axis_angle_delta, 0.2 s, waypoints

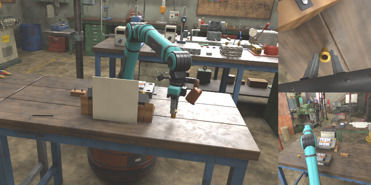R 671 517 57, 0 0 -100, -100 6 0, 28. Base. Camera 1677 691 524, -88 -30 -36, -34 94 5

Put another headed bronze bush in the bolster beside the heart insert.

position: -3.1 -2.8 2.5; gripper: 0.0
base: 0.0 0.0 0.0
